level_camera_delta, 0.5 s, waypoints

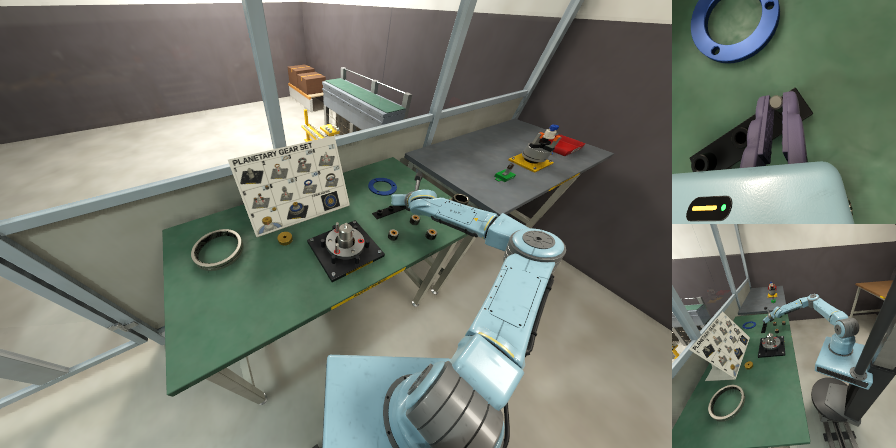R 300 618 753, -2 57 82, 100 0 2, 10. Base. Head 2 46. Camera 672, 0 72 70, 100 0 0

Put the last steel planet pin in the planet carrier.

R494438492500499500490 B500500500
